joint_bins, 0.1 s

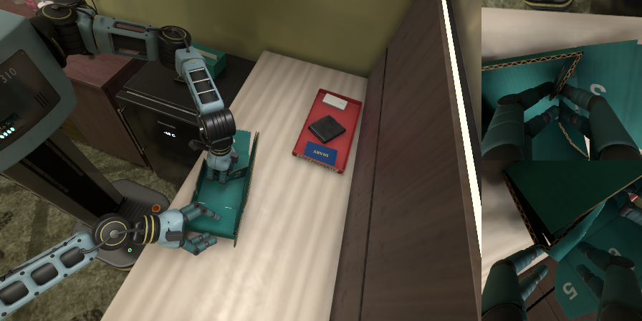R joints 76 40 -96 103 24 -33 14, 598 -25 943, 70 50 -50, -16 80 57, 42, tips 18 -29 131, 19 29 131, -19 29 131, -19 -29 131. L joints 78 31 -83 78 -101 87 139, 553 148 899, 3 -1 -100, -5 100 -1, 0, tips 19 -2 127, 19 -17 130, -19 -9 127, -19 5 125. Torso joints 693. Base. Camera 711 -170 1534, -17 51 -84, 93 37 4

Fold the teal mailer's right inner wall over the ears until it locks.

128 128 128 129 128 128 128 94 128 128 128 128 128 128 128 128 128 128 128 128 128 128 128 128 128 128 128 0 128 128 128 128 128 128 128 128 128 128 128 128 128 128 128 128
